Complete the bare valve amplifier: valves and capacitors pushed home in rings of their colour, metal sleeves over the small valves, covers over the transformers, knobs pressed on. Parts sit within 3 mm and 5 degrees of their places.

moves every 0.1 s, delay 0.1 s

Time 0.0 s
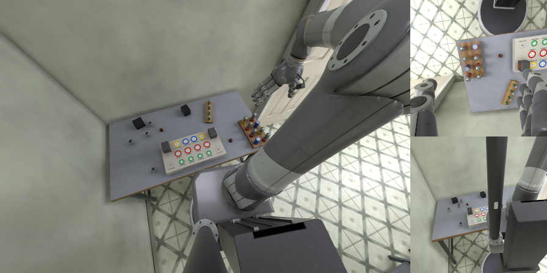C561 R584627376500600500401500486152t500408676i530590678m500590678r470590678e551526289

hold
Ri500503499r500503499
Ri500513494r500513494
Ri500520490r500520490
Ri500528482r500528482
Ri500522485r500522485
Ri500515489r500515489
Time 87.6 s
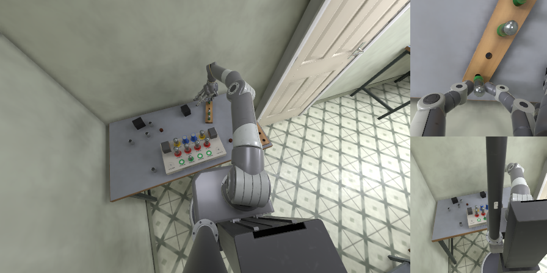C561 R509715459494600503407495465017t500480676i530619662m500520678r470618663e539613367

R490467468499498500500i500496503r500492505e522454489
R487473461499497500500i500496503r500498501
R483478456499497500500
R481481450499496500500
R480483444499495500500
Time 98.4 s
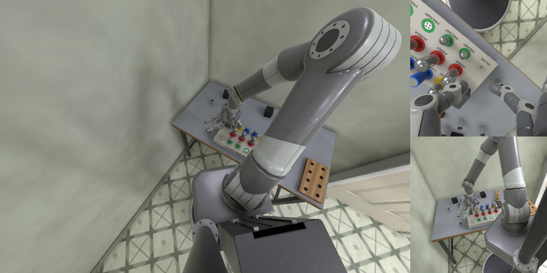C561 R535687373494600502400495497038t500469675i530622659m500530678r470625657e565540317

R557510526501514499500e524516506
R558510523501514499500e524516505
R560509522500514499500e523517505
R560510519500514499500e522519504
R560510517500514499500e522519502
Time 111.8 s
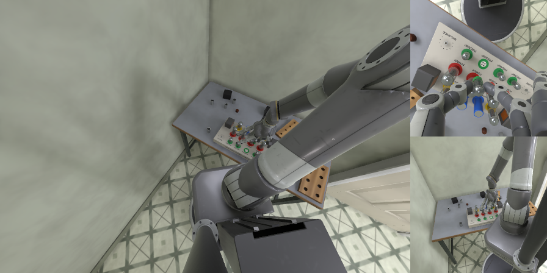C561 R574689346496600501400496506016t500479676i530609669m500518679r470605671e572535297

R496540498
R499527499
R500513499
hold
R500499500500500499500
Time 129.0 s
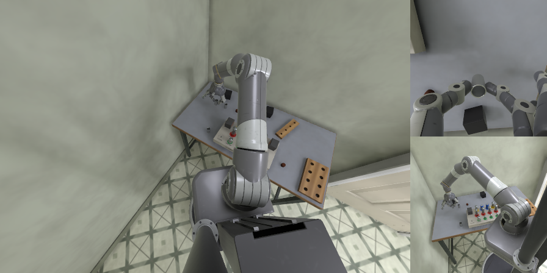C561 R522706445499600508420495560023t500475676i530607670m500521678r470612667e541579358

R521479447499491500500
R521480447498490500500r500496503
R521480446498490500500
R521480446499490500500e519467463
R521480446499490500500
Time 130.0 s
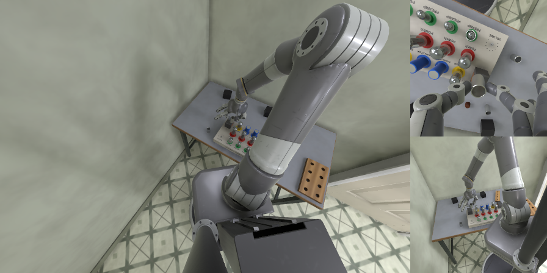C561 R545682383497600507403495523023t500475676i530605671m500521678r470607670e557537315

R522499446498490500500
R520512451499491500500
R514530465499493500500
R508540480499496500500
R503535493
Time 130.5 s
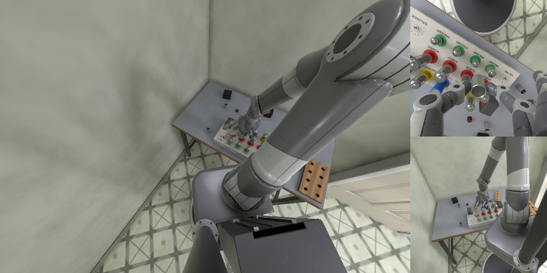C561 R555684357496600506400496507023t500475676i530605671m500521678r470606671e560532302

R500523498
R500510500
hold
R501499500500500500500
R500500500
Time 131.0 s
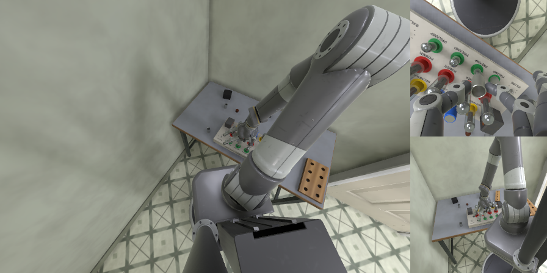C561 R556697353496600505400496505023t500475676i530605671m500521678r470606671e563537312

hold
Rt500507498m500491497
R500502500t500510497i500497501m500487496r500497502
R500505500500500499500t500511497i500495502m500485495r500494503
R500510501i500494503r500492504
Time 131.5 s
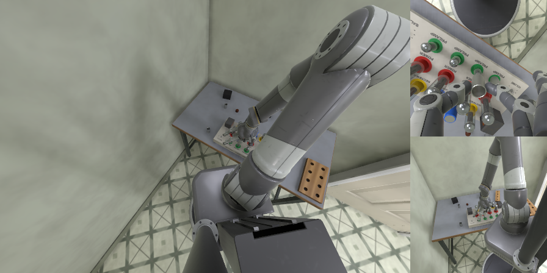C561 R556698353496600505400496505022t500476676i530605671m500521678r470605671e564537312

R500514500i500494503r500493504
R500515500i500494503r500495503
R500516500
R500517500
R500516500
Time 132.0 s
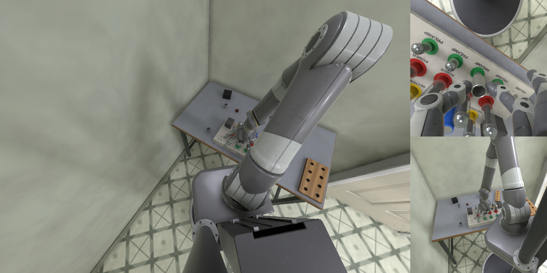C561 R556705353496600505400496505022t500476676i530596675m500522678r470596676e562542321

R500512500
R500509500
R500507500
R499505500
hold
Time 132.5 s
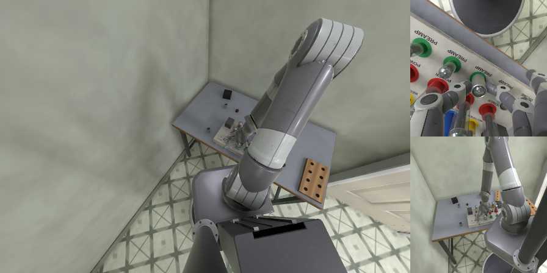C561 R556712353496600505400496505022t500476676i530595676m500522678r470596676e561547328

hold
Rt500506498m500490497r500499500
R500500500t500501500m500498500r500499500
Rt500499500m500501500r500501500
R500498500t500498500m500502500r500501500
R500488500t500496500m500503500
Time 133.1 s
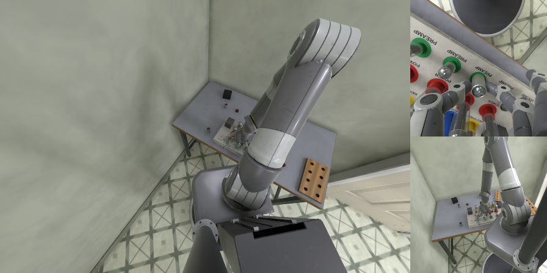C561 R556712354497600505400496505024t500476676i530595676m500523678r470595676e561547329

R499475500t500494500i500504498m500505500r500503498
R495461503t500490500i500515492m500509500r500515491
R488454509t500492500i500520488r500517490
R474464519499501501500t500495500i500519488r500516490
R460481529498501501500i500516489r500515490
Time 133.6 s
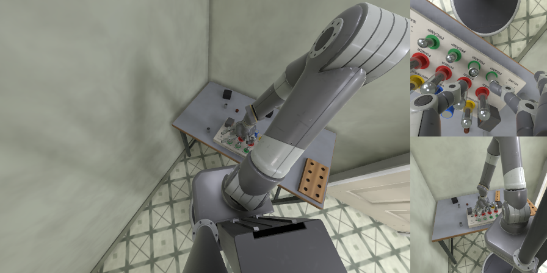C561 R552694357497600506400497506042t500466676i530610668m500532678r470610668e561537313

R454499535498501501500r500512491
R453512535498501501500i500506495r500509493
R454519533499501501500i500503498
R455522532499501500500r500502498
R456524532499502500500
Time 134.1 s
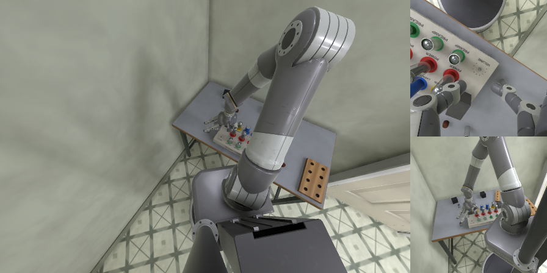C561 R530696373496600502400496508044t500465676i530623658m500533678r470624658e551542326

R457526531
R461528529500501501500i500501499r500502498
R467528525
R478525516
R490520507
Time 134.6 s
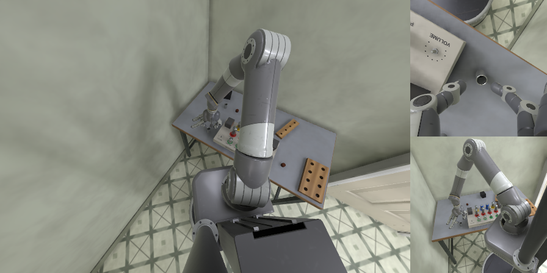C561 R506713390496600500401496510044t500465676i530623658m500533678r470622659e539558346

R498511502
hold
hold
R501499500500500500500
hold
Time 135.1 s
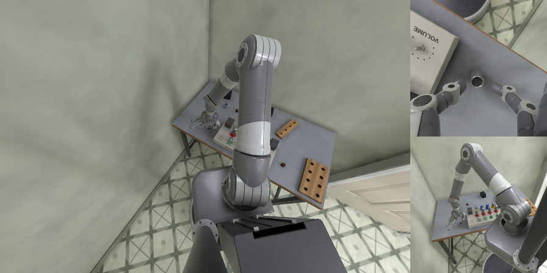C561 R505717391496600501401495510044t500465676i530623658m500533678r470622659e536562350

hold
R500506500t500505500m500495500r500502498
R501513500m500494500
R501516500t500505500
R500515500t500505500m500494500
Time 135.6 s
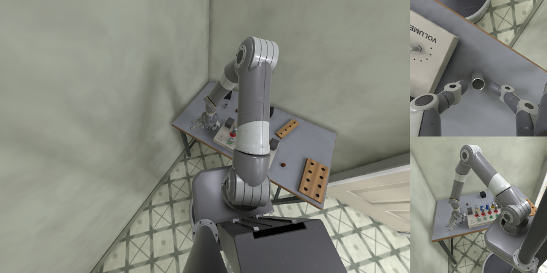C561 R506721391496600500401496510037t500469676i530623658m500529678r470622660e536564351

R500511500t500505500m500494500
R500507499t500505500m500494500
Rt500505500m500494500
Rt500505500m500494500
Rt500502500i500501499m500497499
Rt500504498i500498502m500493497r500499500
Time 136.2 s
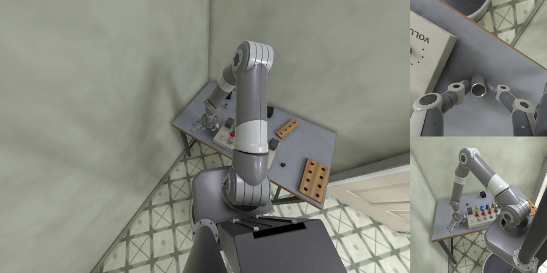C561 R505725391496600500401496510024t500474676i530623658m500522679r470622660e534568353

Ri500495504r500497503
R500498500t500506498i500494505m500492497r500496503
R500488500i500495504m500492498r500497502
R501476500i500498502r500497502
R505461497t500505499r500494504
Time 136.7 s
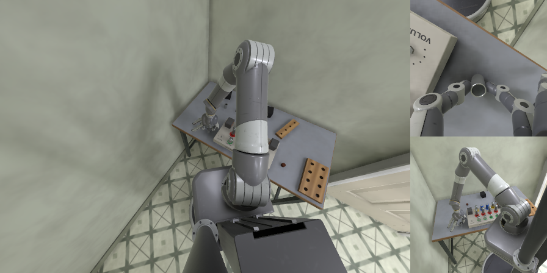C561 R505724391496600500401496510023t500475676i530616665m500521678r470617664e535566352

R511451492r500494504
R523453484
R535462476i500499501r500495503
R543474470499499500500
R547483467r500496502
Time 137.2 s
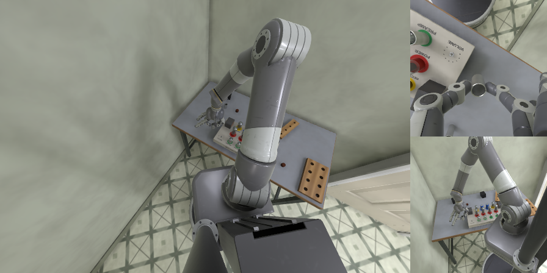C561 R513702386496600501401496510023t500475676i530615665m500521678r470610668e544548336

R548490466499499500500
R549495466
R550498466499499500500
R549499466
R549499466
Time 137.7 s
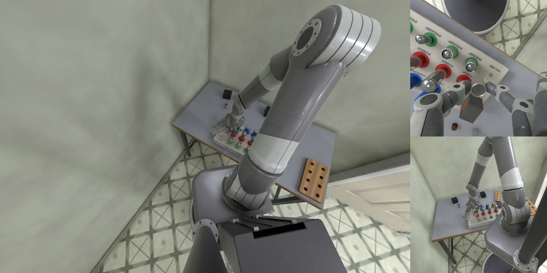C561 R539694368495600501400495508023t500475676i530613667m500521678r470605671e558539319

R549499466
R549500466499499500500
R549501466
R547502468500499499500
R542503471
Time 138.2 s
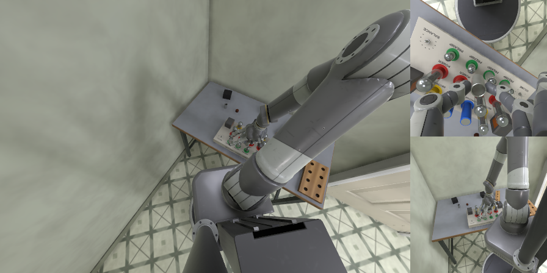C561 R569694346495600500400495506023t500475676i530613667m500521678r470605671e570536303

R529506479
R517508487
R508506495
hold
hold
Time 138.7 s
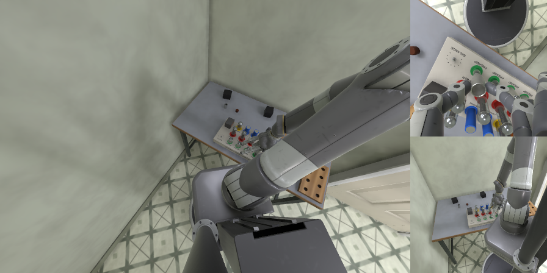C561 R583697336495600501400495506023t500475676i530613667m500521678r470605671e577538297

hold
R500500501499500500500t500506498i500501499m500490497
R501502502t500510497i500499500m500486495r500498501
R501508502t500511496i500498501m500483494r500495503
R500514501i500498501r500493504
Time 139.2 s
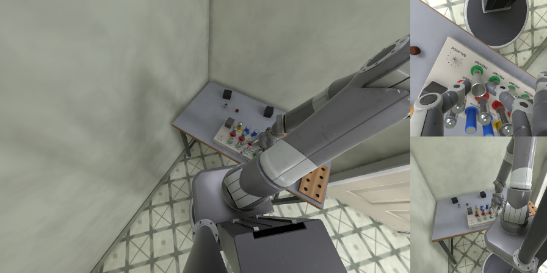C561 R583698336496600500400496506022t500475676i530611668m500521678r470605671e578538298

R500516500r500493504
R499516500i500502498r500494503
R499517500
R500517500
R500513500
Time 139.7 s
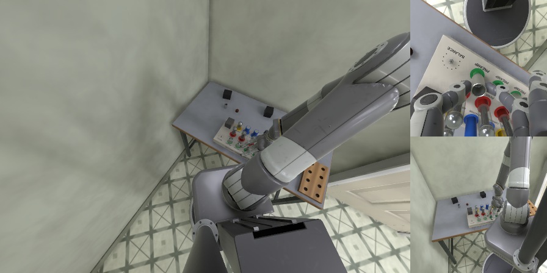C561 R583707337495600500400495506022t500476676i530603673m500521678r470597675e582544306

R500509500
R500507499
R500505500
R500503500
hold
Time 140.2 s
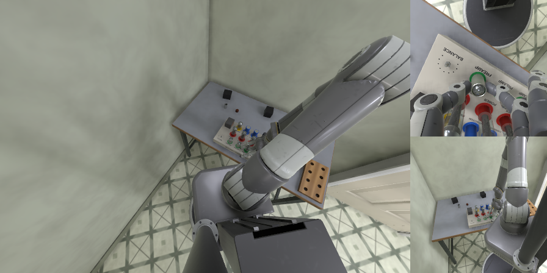C561 R583712337495600500400495506022t500476676i530602674m500521678r470596676e583547311

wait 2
R500500500t500505498i500503498m500491497
Rt500499500i500501500m500499500
R500499500t500499500m500501500
R500497500t500498500i500501499m500503500
R500487499t500497500m500504500
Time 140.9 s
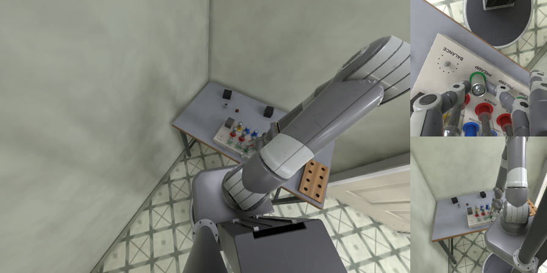C561 R583712337495600500400495506024t500474676i530602674m500522679r470596676e583547311

R500474500t500492500i500507496m500509500r500508496
R499458504t500491500i500515490m500510500r500517491
R496448510t500493500m500507499r500517490
R491451524i500510493r500516489
R486462539i500507494r500513490
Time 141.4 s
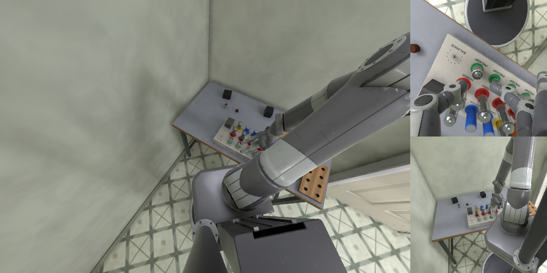C561 R583694339496600500400496506042t500466676i530614666m500532679r470610669e575536296

R482479552i500505495r500511491
R480495559500501501500i500508493
R479507560
R479513559r500502499
R479516557500501500500
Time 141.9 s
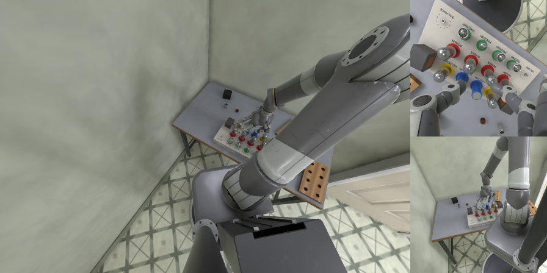C561 R573685366495600500400496507045t500465676i530620661m500533678r470623658e572538306

R480518556i500504497
R480519556e500530542
R480519557i500502498e498532540
R480519557502501499500
R480519556
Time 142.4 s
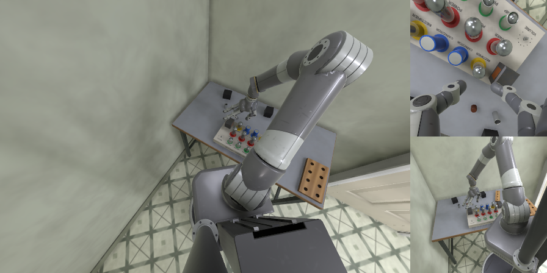C561 R562695398495600499400495508045t500465676i530625657m500533678r470625657e573555331

R480519557
R481519557501501500500
R481519556
R481520555
R482520551
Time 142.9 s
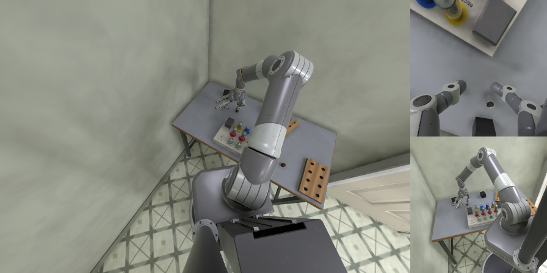C561 R551706429495600499401495510045t500465676i530625657m500533678r470625657e565577352

R484519547
R489518535502501500500
R493516522
R498509511
R501503504
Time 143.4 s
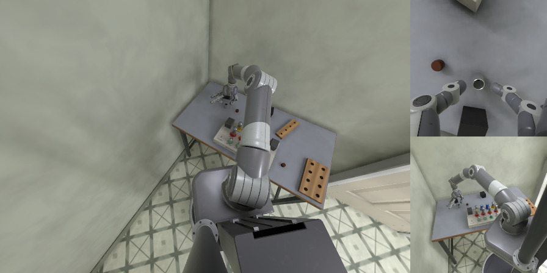C561 R544716451495600499401495511045t500465676i530625657m500533678r470625657e554602364

R501500501
hold
hold
hold
R500506501t500505500m500496500
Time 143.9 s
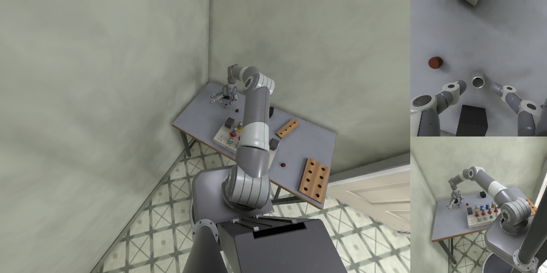C561 R544717452495600500401495511045t500465676i530625657m500533678r470625657e553603364

R500512501
R499516500t500505500m500496500
R499515500t500505500m500496500
R500511500t500505500m500496500
R500506500t500505500m500496500
